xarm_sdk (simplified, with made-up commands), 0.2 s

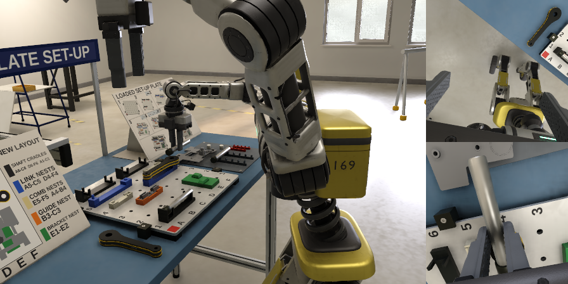R 381 -440 956, 0 0 -100, -91 41 0, 17. L 334 226 1313, 0 0 -100, 0 -100 0, 110. Base. Camera 150 864 1403, 7 -95 -31, -100 -6 -4
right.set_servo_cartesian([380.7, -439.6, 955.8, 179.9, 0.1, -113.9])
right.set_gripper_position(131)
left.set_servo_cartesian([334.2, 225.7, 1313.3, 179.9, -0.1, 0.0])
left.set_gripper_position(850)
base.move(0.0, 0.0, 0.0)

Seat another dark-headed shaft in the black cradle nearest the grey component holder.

right.set_servo_cartesian([426.4, -420.7, 956.8, 180.2, 0.1, -113.9])
right.set_gripper_position(72)
left.set_servo_cartesian([334.1, 226.0, 1313.2, 179.9, 0.0, 0.0])
